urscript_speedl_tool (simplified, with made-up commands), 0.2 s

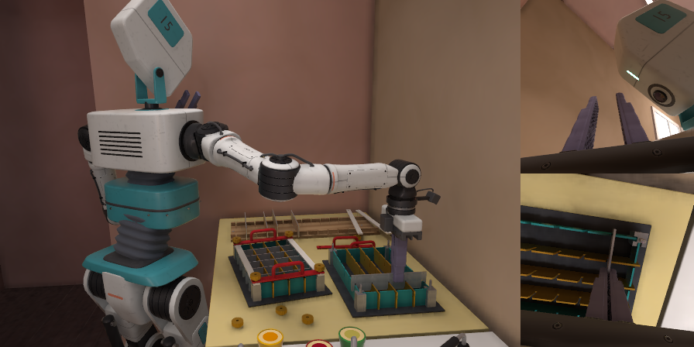R 327 462 902, 0 100 0, 7 0 -100, 1. L -230 17 1352, 50 -74 -44, -76 -14 -63, 30. Base. Camera 1347, -1 21 98, 100 3 0

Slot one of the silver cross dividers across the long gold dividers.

right: speedl(in_tool([0.001, 0.000, 0.023, 0.00, 0.00, 0.00]), a=5)
right: rq_move(255)
left: speedl(in_tool([0.000, 0.000, 0.000, 0.00, 0.00, 0.00]), a=5)
left: rq_move(195)
set_base([0.000, 0.000, 0.00])
